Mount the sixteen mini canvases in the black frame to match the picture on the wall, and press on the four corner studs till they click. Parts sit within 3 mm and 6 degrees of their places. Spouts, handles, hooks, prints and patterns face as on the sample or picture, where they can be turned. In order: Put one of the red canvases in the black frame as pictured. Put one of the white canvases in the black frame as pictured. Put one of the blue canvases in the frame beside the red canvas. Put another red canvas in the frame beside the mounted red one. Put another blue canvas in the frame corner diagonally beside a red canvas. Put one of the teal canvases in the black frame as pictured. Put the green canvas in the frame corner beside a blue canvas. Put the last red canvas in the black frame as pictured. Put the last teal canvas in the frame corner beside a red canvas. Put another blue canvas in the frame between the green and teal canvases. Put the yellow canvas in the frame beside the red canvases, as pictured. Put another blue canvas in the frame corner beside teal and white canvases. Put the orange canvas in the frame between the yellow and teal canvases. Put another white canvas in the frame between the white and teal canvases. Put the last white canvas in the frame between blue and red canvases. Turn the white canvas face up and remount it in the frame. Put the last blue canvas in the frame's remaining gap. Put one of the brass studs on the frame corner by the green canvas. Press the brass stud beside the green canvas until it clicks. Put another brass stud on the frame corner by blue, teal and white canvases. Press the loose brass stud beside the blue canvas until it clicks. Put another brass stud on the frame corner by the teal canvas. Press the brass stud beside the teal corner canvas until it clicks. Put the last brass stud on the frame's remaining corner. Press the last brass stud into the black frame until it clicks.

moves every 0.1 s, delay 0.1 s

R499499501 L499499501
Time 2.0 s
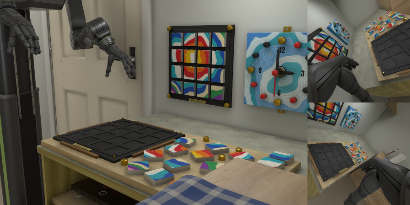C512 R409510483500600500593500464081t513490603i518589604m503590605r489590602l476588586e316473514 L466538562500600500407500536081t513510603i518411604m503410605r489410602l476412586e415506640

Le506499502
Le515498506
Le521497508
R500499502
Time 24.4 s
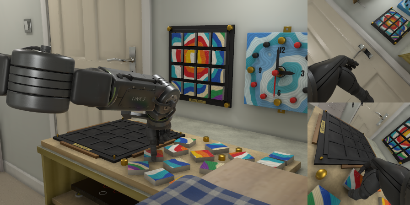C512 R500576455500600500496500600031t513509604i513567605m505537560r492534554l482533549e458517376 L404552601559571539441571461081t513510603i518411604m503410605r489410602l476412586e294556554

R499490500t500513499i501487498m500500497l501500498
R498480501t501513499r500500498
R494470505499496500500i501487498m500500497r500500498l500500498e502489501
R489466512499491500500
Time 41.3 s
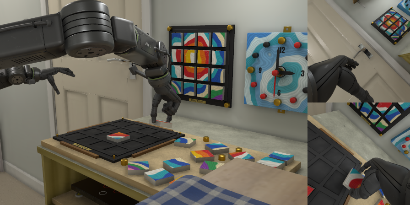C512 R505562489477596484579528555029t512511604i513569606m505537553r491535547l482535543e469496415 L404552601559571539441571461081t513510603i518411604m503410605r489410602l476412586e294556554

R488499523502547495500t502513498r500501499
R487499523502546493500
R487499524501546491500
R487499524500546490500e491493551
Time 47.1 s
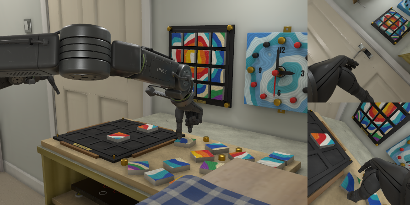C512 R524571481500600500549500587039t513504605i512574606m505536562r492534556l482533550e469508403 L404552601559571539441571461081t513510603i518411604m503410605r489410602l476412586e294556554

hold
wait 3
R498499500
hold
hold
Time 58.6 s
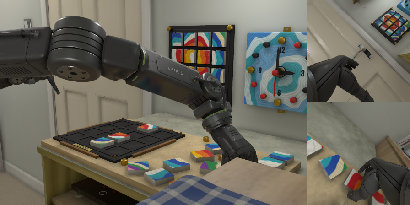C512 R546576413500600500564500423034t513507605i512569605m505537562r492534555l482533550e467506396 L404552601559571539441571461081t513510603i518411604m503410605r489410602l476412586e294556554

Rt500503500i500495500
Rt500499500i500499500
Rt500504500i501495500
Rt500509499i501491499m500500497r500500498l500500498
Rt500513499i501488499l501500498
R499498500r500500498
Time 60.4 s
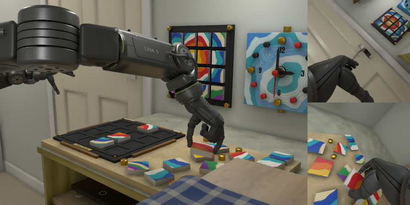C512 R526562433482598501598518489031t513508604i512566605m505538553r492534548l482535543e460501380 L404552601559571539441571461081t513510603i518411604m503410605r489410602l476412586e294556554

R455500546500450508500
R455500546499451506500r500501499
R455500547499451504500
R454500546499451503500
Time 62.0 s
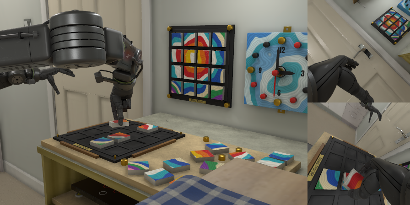C512 R471562489505599490455511589031t513508604i512566605m505538553r492536547l482535543e469504403 L404552601559571539441571461081t513510603i518411604m503410605r489410602l476412586e294556554

R472516526508470505500e507520534
R480520518505479504500e504516525
R488516510503488503500
hold
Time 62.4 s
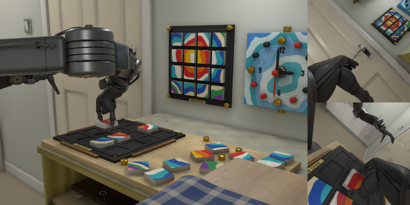C512 R462567497501600499429502570031t513508604i512566605m505538553r492536547l482535543e471510412 L404552601559571539441571461081t513510603i518411604m503410605r489410602l476412586e294557555

hold
hold
hold
hold
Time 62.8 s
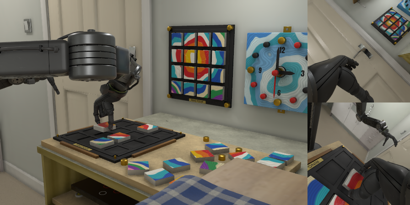C512 R461569498500600500427500568031t513508604i512566605m505538553r492536547l482535543e471510413 L404552601559571539441571461081t513510603i518411604m503410605r489410602l476412586e294557555

hold
hold
R500500498
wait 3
R500501498500498500500
R501504497
R501508497500498500500
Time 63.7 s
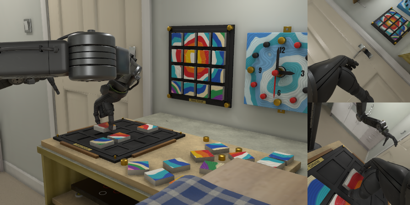C512 R461569498500600500426500567031t513508604i512566605m505538553r492536547l482535543e471511413 L404552601559571539441571461081t513510603i518411604m503410605r489410602l476412586e294557555

R500511497
R499512498
R499510499t500510499i501490499
R500507499t500503500i500497500
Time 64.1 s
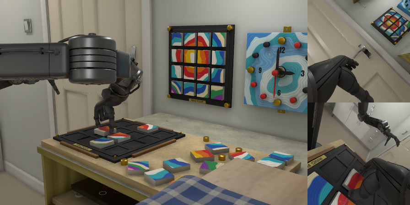C512 R462573497500600500425500566031t513508604i512566605m505538553r492536547l482535543e471513413 L404552601559571539441571461081t513510603i518411604m503410605r489410602l476412586e294557555

Rt500499500i500501500
Rt500499500i500501500
Rt500498500i500502500
Rt500498500
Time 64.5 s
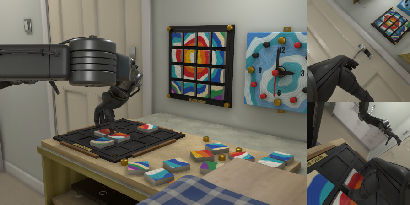C512 R462574497500600500425500566034t513507604i512568605m505538553r492536547l482535543e471513413 L404552601559571539441571461081t513510603i518411604m503410605r489410602l476412586e294557555

hold
Rt500498500i500502500
Rt500498500
hold
Rt500497500
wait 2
R500487499
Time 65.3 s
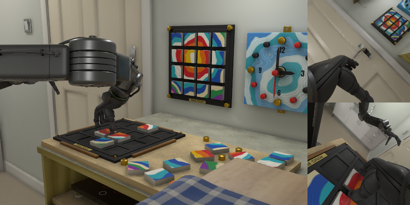C512 R462574497500600500425500566035t513506605i512569605m505538553r492536547l482535543e471513413 L404552601559571539441571461081t513510603i518411604m503410605r489410602l476412586e294557555

R501476497t500497500
R503471491500503500500
R507474482501506500500t500496500i500504500m500500501r500500501l500499501e497487480
R513481469500511500500t500499500m500499504r500498503l500500502e494489466
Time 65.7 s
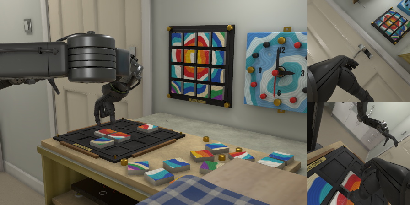C512 R463567495500600500427500568039t512503605i512571605m505538553r492535547l482535543e470510410 L404552601559571539441571461081t513510603i518411604m503410605r489410602l476412586e294557555

R519487457500515500500t500501500i501503500m500498506r500499505l500499504e490492454
R524492447500518500500m500499506r500499503l500499502e485497444
R527496440500520500500m500500505r500500502l501498503e480500440
R528498437500522500500t500501500r500500502l501499503
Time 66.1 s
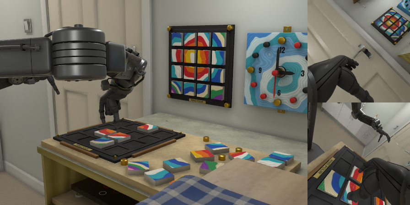C512 R470563481500600500440500580039t513504605i513574605m505536560r492534552l482533547e466508393 L404552601559571539441571461081t513510603i518411604m503410605r489410602l476412586e294557555

R528499436500523500500l501499503
R528500436500523500500m500500501r500500502
R529500435499523500500r500500502l500500501
R529500435499522500500
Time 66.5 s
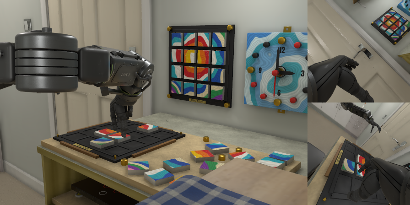C512 R479563460500600501462499593039t513504605i513574605m505536562r492534554l482532549e457511375 L404552601559571539441571461081t513510603i518411604m503410605r489410602l476412586e294557555

R528500437499522500500
R526504442499520500500
R522510449499518500500
R517517460500514500500
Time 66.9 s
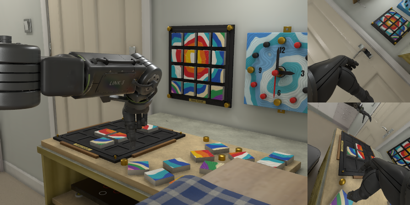C512 R488564442500600500484500599039t513504605i513574605m505536562r492534555l482533550e447513363 L404552601559571539441571461081t513510603i518411604m503410605r489410602l476412586e294557555

R512522472500510500500
R507518483
hold
hold
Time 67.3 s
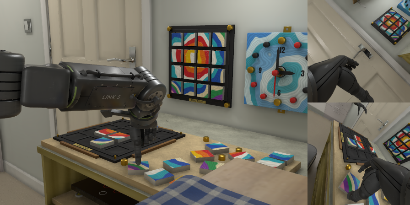C512 R492570435500600500493500600039t513504605i513574605m505536562r492534555l482533550e444515360 L404552601559571539441571461081t513510603i518411604m503410605r489410602l476412586e294557555

hold
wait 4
R498499501
hold
hold
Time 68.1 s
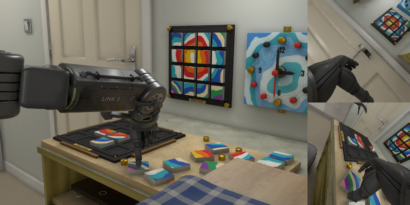C512 R492571435500600500493500600039t513504605i513574605m505536562r492534555l482533550e444515360 L404552601559571539441571461081t513510603i518411604m503410605r489410602l476412586e294557555

hold
hold
R500506500
R500512500
R500514500
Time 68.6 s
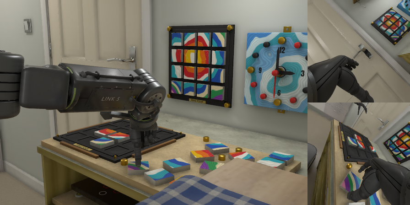C512 R491571435500600500493500600039t513504605i513574605m505536562r492534555l482533550e445515361 L404552601559571539441571461081t513510603i518411604m503410605r489410602l476412586e294557555

R499512500t500502500i500497500
R499508500t500504500i500495500
R499505500i500495500
Rt500504500i500495500
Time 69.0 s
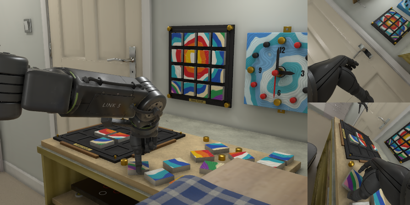C512 R492575435500600500493500600035t513506605i513571605m505536562r492534555l482533550e445515361 L404552601559571539441571461081t513510603i518411604m503410605r489410602l476412586e294557555

R499501500t500503500i500495500
Rt500499500i499500500
Rt500503500i500496500
Rt501508499i501491499m500500498r500500498l500501498
Rt501512499i502488499m500500497l501500498
R499498499r500500498l501500498
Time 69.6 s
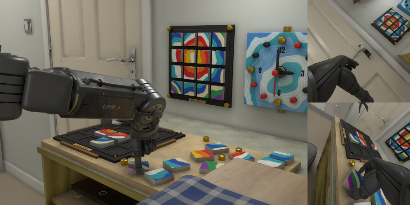C512 R492576435500600500493500600031t513509604i513567605m505537561r492534553l482533548e445515361 L404552601559571539441571461081t513510603i518411604m503410605r489410602l476412586e294557555

R499490499t500513499i501487498m500500497r500500498l500500498
R498480501r500500498l500500498
R494471507500503499500m500500497r500500498l500500498
R488466514500506499500t501514499r500500498l500500498
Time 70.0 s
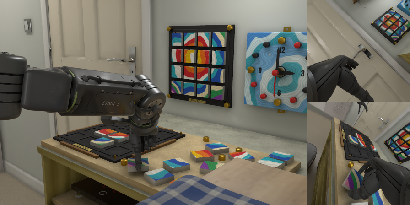C512 R491571436500600500494500600030t512509604i513566605m505537557r492534551l482533546e444515361 L404552601559571539441571461081t513510603i518411604m503410605r489410602l476412586e294557555

R478469525500510500500
R469476536500513500500m500500498r499500498l500501498
R462485545500516500500
R457492550500518500500
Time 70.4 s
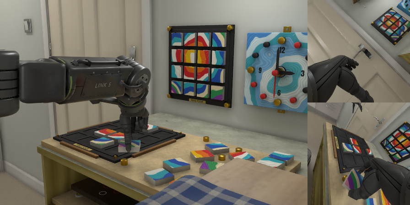C512 R483563445500600499507501600030t512509605i513566605m505537555r491534549l482534544e444514360 L404552601559571539441571461081t513510603i518411604m503410605r489410602l476412586e294557555

R455496553501520500500m500501498r500501499l500501499e518494516 Le500501500
R454497554501520500500e525491525
R453498554502521500500e531489534
R453499554501521500500e537488544
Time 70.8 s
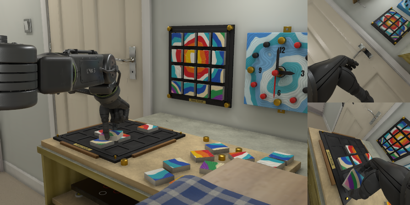C512 R469562462501600498528502596031t512509605i513566605m505538553r492535548l482535543e451512367 L404552601559571539441571461081t513510603i518411604m503410605r489410602l476412586e294557555

R453499554502521500500t502513499r500501499e540488557
R454499554502521500500
R454498554502521500500
R454499554502520500500
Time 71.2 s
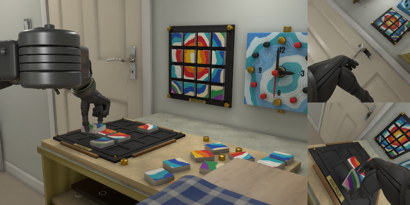C512 R455563479500600498548501587031t514509605i513566605m505538553r492536547l482535543e464508387 L404552601559571539441571461081t513510603i518411604m503410605r489410602l476412586e295557555

R457503550502519500500e526487593
R462508544502517500500e515483590
R471515533501513500500e506482575
R479519522501509500500e501487556
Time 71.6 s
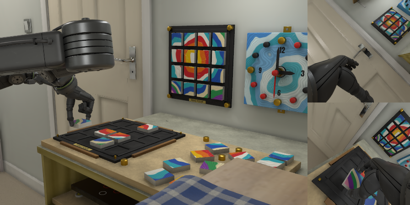C512 R443564493500600499563500578031t514509605i513566605m505538553r492536547l482535543e470505409 L404552601559571539441571461081t513510603i518411604m503410605r489410602l476412586e294557555

R488515512e499493534
hold
hold
R499501499
